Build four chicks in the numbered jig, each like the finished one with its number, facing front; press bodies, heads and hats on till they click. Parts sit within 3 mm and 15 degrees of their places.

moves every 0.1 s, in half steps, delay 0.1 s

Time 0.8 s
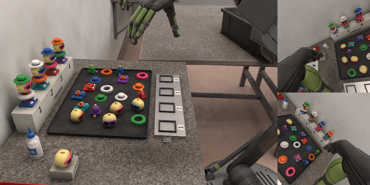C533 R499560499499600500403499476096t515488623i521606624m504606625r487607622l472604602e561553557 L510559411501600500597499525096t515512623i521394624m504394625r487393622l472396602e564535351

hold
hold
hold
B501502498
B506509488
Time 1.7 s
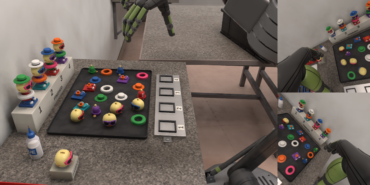C533 R502560501499600499401499484096t515488623i521606624m504606625r487607622l472604602e566553553 L505559413501600500598500517096t515512623i521394624m504394625r487393622l472396602e554535347

B533544436
B530541442
B523533453
B515522468
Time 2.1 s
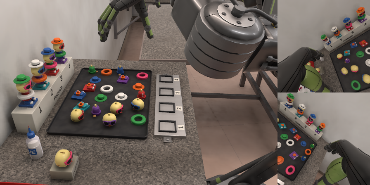C533 R504560501500600500400500503096t515488623i521606624m504606625r487607622l472604602e578553542 L490559413501600500600499499096t515512623i521394624m504394625r487393622l472396602e527535342

B507509485
hold
hold
hold
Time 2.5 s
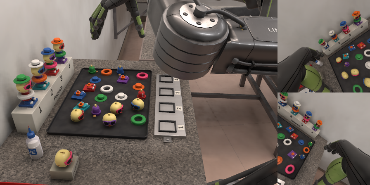C533 R505560502499600500400499509096t515488623i521606624m504606625r487607622l472604602e583552539 L487559416501600500600499493096t515512623i521394624m504394625r487393622l472396602e519534342

hold
hold
hold
hold
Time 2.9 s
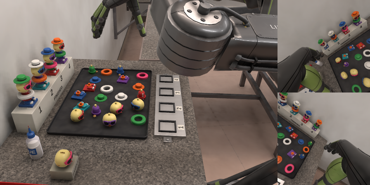C533 R505560503499600500400499508096t515488623i521606624m504606625r487607622l472604602e582553539 L487559416501600500600499493096t515512623i521394624m504394625r487393622l472396602e519535342

hold
L504498498
Ri499500500m500495500r500499500
Ri497500500m500471496r500482501l500495503
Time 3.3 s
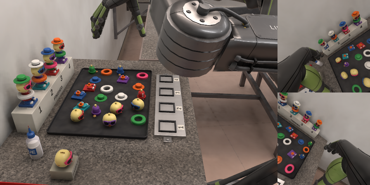C533 R506560503499600500400499509096t515488623i521606624m504606625r487607622l472604602e582553539 L487559416501600500600499493096t515512623i521394624m504394625r487393622l472396602e519535342

Ri495500500m501446477r501452490l503467506 L501498497
Ri495500500m502446460r502437461l507440489
Rm502467455r502454449l507441460
Rm501488470r502480458l502468454
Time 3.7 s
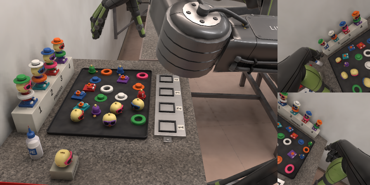C533 R505560503499600500400499509077t515488623i517605624m505555605r488559611l476571608e582553539 L487559416501600500600499493096t515512623i521394624m504394625r487393622l472396602e519535342

Rm500499488r501497482l501493468
Rm500499496l501501491
Rr500500495l501501496
hold
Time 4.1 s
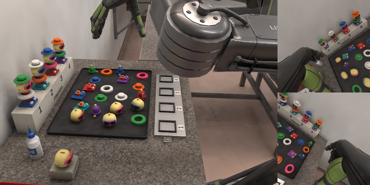C533 R506560503499600500400499509072t515488623i515605624m506544576r490540570l478539562e582553539 L487559416501600500600499493096t515512623i521394624m504394625r487393622l472396602e519535342

Rr500500498l500500498
Rr500500499l500500499
hold
R502498495498500501500
R501500488494500501500
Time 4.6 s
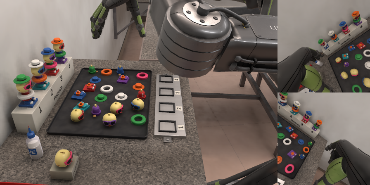C533 R505560503499600500400499509071t515488623i515605624m506543575r490540566l479539560e582553539 L487559416501600500600499493096t515512623i521394624m504394625r487393622l472396602e519535342

R499504480488500499500
R497506470481500498500e500500500
R497506462472500498500e505498502
R500506453463502498500e507500501
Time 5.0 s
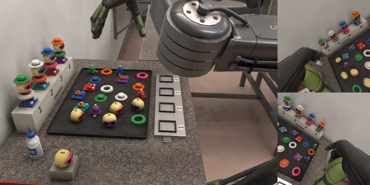C533 R505562498500599489400501508071t515488623i515605624m506543575r490540566l479539560e582553539 L487559416501600500600499493096t515512623i521394624m504394625r487393622l472396602e519535342

R500506445457504494500e511504504
R501502437449506491500e511502504
R499496434441510489500e513504505
R499488434433514486500e515504504
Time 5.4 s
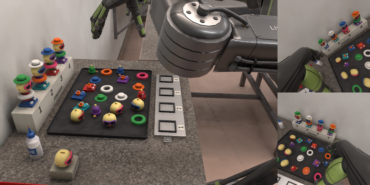C533 R504563485504589455401509510071t515488623i515605624m506543575r490540566l479539560e584553539 L487559416501600500600499493096t515512623i521394624m504394625r487393622l472396602e519535342

R497476435427518482500e515502504
R495468440422522476500e515502504
R489458450414526469500e515502504
R481448465409532464500e515502504
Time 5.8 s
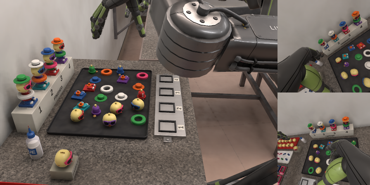C533 R503556470505551414406531513071t515488623i515605624m506543575r490540566l479539560e587554540 L487559416501600500600499493096t515512623i521394624m504394625r487393622l472396602e519535342

R472444480405534460500e514508502
R468442489400534455500e509506500
R464444495398532452500e507504501
R465450497399528447500e502510499
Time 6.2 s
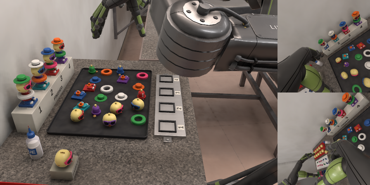C533 R496542466486481403423564498071t515488623i515605624m506543575r490540566l479539560e590554540 L487559416501600500600499493096t515512623i521394624m504394625r487393622l472396602e519534342

R465456497399524443500e495510498
R464464500397522439500e487510495
R459476511395524436500e484514494
R452496525394524429500
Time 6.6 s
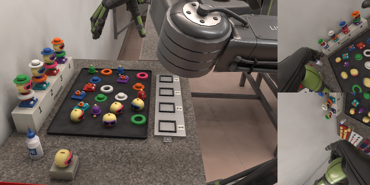C533 R486532468451433444451574454071t515488623i515605624m506543575r490540566l479539560e589556540 L487559416501600500600499493096t515512623i521394624m504394625r487393622l472396602e519535342

R452520534396524424500
R458546536399526420500
R469570528402526419500
R486592516408526416500
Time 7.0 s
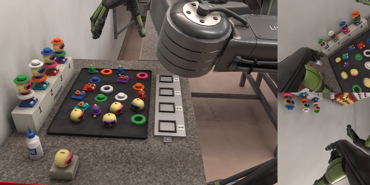C533 R474539478411455506473541413071t515488623i515605624m506543575r490540566l479539560e585558539 L487559416501600500600499493096t515512623i521394624m504394625r487393622l472396602e519535342

R502606504414528415500
R519612493421530416500
R532608489427532418500
R543596488433534422500
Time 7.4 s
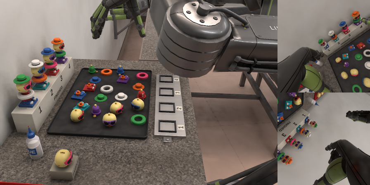C533 R475566480410528533466500406071t515488623i515605624m506543575r490540566l479539560e581560537 L487559416501600500600499493096t515512623i521394624m504394625r487393622l472396602e519535342

R548578490437538426500e484498494
R548556494443542434500
R544534499450542442500
R538520499456540450500
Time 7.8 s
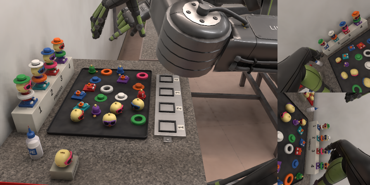C533 R486584478448581528436485425071t515488623i515605624m506543575r490540566l479539560e578561536 L487559416501600500600499493096t515512623i521394624m504394625r487393622l472396602e519535342

R531508500463538456500
R529502499468534462500
R525498497473530468500
R521496497479526475500
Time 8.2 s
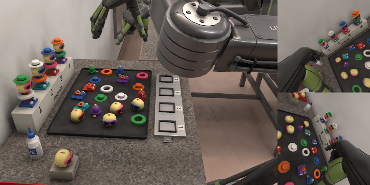C533 R494587478482598513415491449071t515488623i515605624m506543575r490540566l479539560e576561535 L487559416501600500600499493096t515512623i521394624m504394625r487393622l472396602e519535342

R519494497483522479500
R516494497486518485500
R512494497490512489500
R506496499494506492500
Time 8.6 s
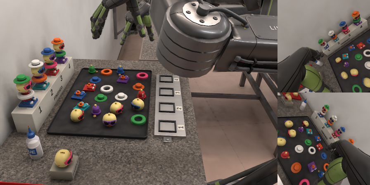C533 R498586477497600501407498463071t515488623i515605624m506543575r490540566l479539560e576560535 L487559416501600500600499493096t515512623i521394624m504394625r487393622l472396602e519535342

R504496498498502496500
hold
hold
hold
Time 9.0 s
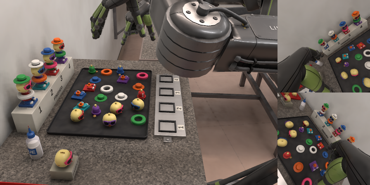C533 R499586477500600500406500465071t515488623i515605624m506543575r490540566l479539560e575560535 L487559416501600500600499493096t515512623i521394624m504394625r487393622l472396602e519535342

hold
hold
R503496496
hold
R503496496
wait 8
R492490493t500511501i500484500 L502498490
R480486487i500483498 L501498484
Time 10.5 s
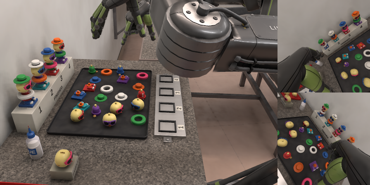C533 R499586477500600500406500465071t515488623i515605624m506543575r490540566l479539560e575560535 L487559416501600500600499493096t515512623i521394624m504394625r487393622l472396602e519535342

R467488483t500513501i500485496 L499498471
R458494478t500510497i501486483 L498498459
R453498476t500511490i501488485 L498498445
R450504475t501513483i501490489 L498498436
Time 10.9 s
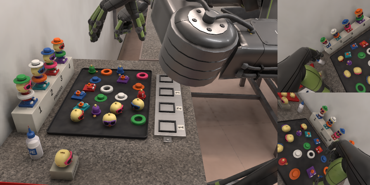C533 R491584473500600500406500465042t515504623i516580615m506543575r490540566l479539560e568561531 L486559409501600500600499493096t515512623i521394624m504394625r487393622l472396602e520536337

R449508474t501510485i501491497 L497498426
R450512475t501511491i501495500 L495498418
R450514475t501511497i501495500 L494496410
R451516477t501510499i501495500 L494498405e538504423
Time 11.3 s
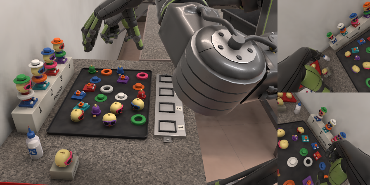C533 R480586469500600500406500465023t517518607i517571608m506543575r490540566l479539560e558563524 L485559393501600500600499493096t515512623i521394624m504394625r487393622l472396602e524538323

R453518476t499500499i500497499m500500499 L495498402
R453522476t500503498i501492497m500500497r500501498l500500498 L494498401
R455524477t500499500i500499500m500501500r500501500l501500500 L495498402
R456528479t501503500m500500501 L494498405
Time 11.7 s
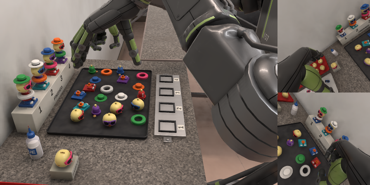C533 R469591464501600500406500465015t517524606i518565606m506543573r490540565l479539559e550565516 L483559372501600500600499493096t515512623i521394624m504394625r487393622l472396602e534540307

R457528481t500502500i499501501r500500501l500500501e472502465 L494496410
R457532481t500505498i500494498m500500499r500500499l500500499 L495498416
R460534482t500502500i500500501m500501500r500499500l500499500 L497498426
R463538483t500503499i500497499m500500499r500500499l500500499 L497498435
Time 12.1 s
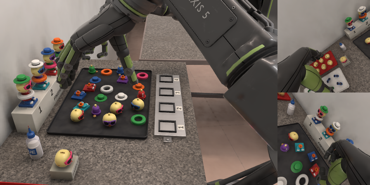C533 R459598459500600500406500465010t517528605i518563607m506543573r490540566l479539559e545566508 L482559353501600500600499493096t515512623i521394624m504394625r487393622l472396602e544542295

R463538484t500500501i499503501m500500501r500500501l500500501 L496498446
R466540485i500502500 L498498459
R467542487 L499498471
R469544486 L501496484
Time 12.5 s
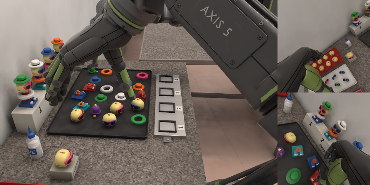C533 R451607456501600500406501465010t517529606i518565607m506543574r490540566l479539560e540569500 L481559342501600500600499493096t515512623i521394624m504394625r487393622l472396602e551543289

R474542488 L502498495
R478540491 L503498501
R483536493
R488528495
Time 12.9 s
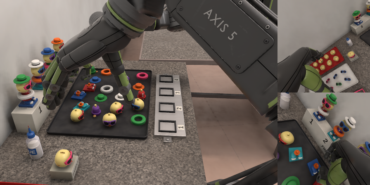C533 R444617453501600500406500465011t517528606i518566608m506543574r490540566l479539560e537571492 L481559340501600500600499493096t515512623i521394624m504394625r487393622l472396602e553543288

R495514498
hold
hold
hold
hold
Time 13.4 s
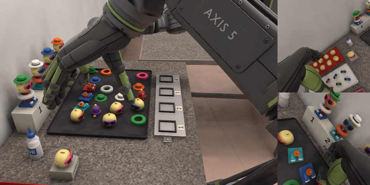C533 R443620452500600500406500465011t517528606i518566608m506543574r490540566l479539560e536572489 L481559340501600500600499493096t515512623i521394624m504394625r487393622l472396602e553543288

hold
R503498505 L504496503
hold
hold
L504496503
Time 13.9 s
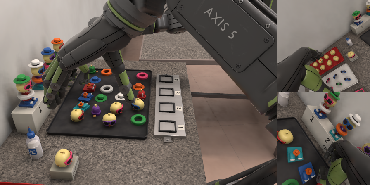C533 R443620453500600500406500465011t517528606i518566608m506543574r490540566l479539560e536572489 L481559340501600500600499493096t515512623i521394624m504394625r487393622l472396602e553543288

hold
R503496501
R510486497500490500500
R518478496500478500500
R522484494501472502500
R523498493500468500500
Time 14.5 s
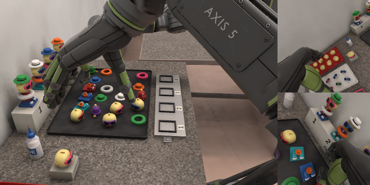C533 R445618452500600500409500458011t517528606i518566608m506543574r490540566l479539560e537572490 L481559340501600500600499493096t515512623i521394624m504394625r487393622l472396602e553543288

R525510492500466500500
R523514493500468500500
R516508497500480500500
hold
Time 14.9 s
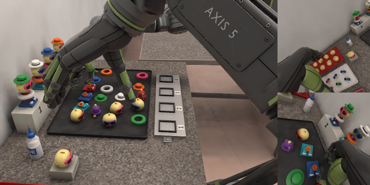C533 R449619450500600501422500437011t517528606i518566608m506543574r490540566l479539560e538573491 L481559340501600500600499493096t515512623i521394624m504394625r487393622l472396602e553543288

R503498501
hold
R503502501
R504520505
R504538509
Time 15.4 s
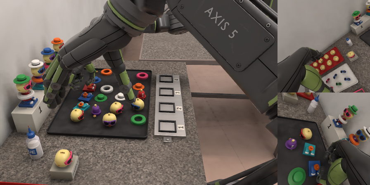C533 R450620450500600501424500435011t517528606i518566608m506543574r490540566l479539560e538573491 L481559340501600500600499493096t515512623i521394624m504394625r487393622l472396602e553543288

R504540507
R502530504t500505500i500495500
R503518501
R503504501
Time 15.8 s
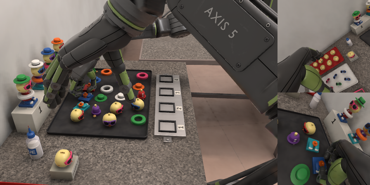C533 R450628451500600501424501435010t517529606i518565608m506543574r490540566l479539560e539577490 L481559340501600500600499493096t515512623i521394624m504394625r487393622l472396602e553543288

Rt500497500i500495500
Ri500495500
Rt500498500i500499500
Rt501503499i501499498m500500499r500500498l500500498
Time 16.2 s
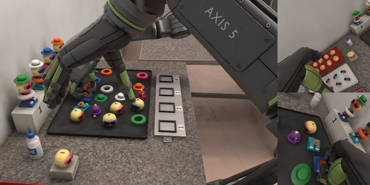C533 R450629451500600501424500435006t517530606i518559608m506543574r490540566l479539560e539577490 L481559340501600500600499493096t515512623i521394624m504394625r487393622l472396602e553543288

Rt501505499i501498498m500500497r500500497
R504494500t501505498i501496498l501500497
R512474497500506500500i500495498m500500497r500500497e503490519
R522452491500512500500t500505498i500494498m500500497r500500497l501501497
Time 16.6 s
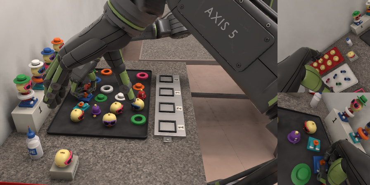C533 R450629451500600501424500435004t518532606i519560607m506543572r490540564l479539558e539577490 L481559340501600500600499493096t515512623i521394624m504394625r487393622l472396602e553543288

R545442478498522501500t500506498i501493497m500500497
R569448464497534499500t500507497i502492496m500500497r500500497l500500498
R583462455499542498500m500500497r500500497l500500498
R585472452500546500500
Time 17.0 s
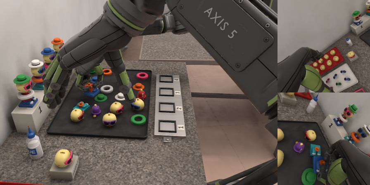C533 R459619446500600500414500448004t518532607i518560608m506544568r490540561l479540555e543576500 L481559340501600500600499493096t515512623i521394624m504394625r487393622l472396602e553543288

R587484451499546498500i501492496m500500497r500501497l500501498
R587490451499546498500
R588496448499546498500
R589500450501548497500m500501498r499501499l500501499
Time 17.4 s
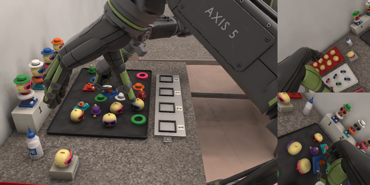C533 R477615436500600500402500480004t517532607i519560608m506544565r490541558l479541553e547581501 L481559340501600500600499493096t515512623i521394624m504394625r487393622l472396602e553543288

R589504450501548497500
R589508450502546499500
R589514450501546497500m500501499r500501499l500501499
R586514449499546498500e491524427
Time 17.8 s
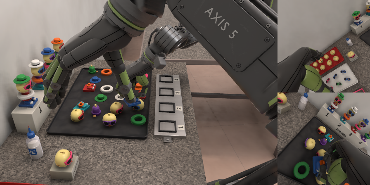C533 R496616425500600500401500514005t517532607i519560608m506545563r490542557l478542552e546589491 L481559340501600500600499493096t515512623i521394624m504394625r487393622l472396602e553543288

R579516452499540498500e453456449
R569518459501534497500e422396463
R561520470503534496500e425386452
R558522474503534496500e449414436
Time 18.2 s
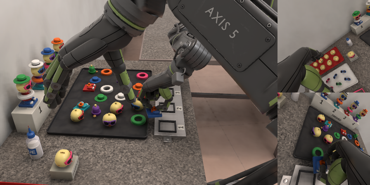C533 R513620414499600499410500543005t517532607i519560608m506545562r490542556l478542551e538582480 L481559340501600500600499493096t515512623i521394624m504394625r487393622l472396602e552543289

R549516478501526497500e471446441
R528508489502514499500e487474464
hold
hold
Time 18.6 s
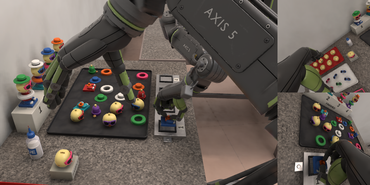C533 R522624410500600500419500559005t517532607i519560608m506545562r490542556l478542551e531569469 L481559340501600500600499493096t515512623i521394624m504394625r487393622l472396602e552543289

hold
R498506501496500497500
R497514499494502496500e499496507
R498516501e496490502
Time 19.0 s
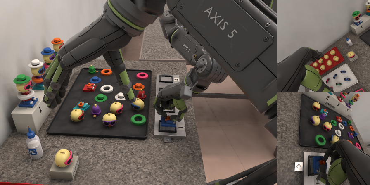C533 R522624410501600499419501559005t517532607i519560608m506545562r490542556l478542551e531569469 L481559340501600500600499493096t515512623i521394624m504394625r487393622l472396602e552543289

R499512503e496490497
R503506501499500498500e497494499
hold
R501500502
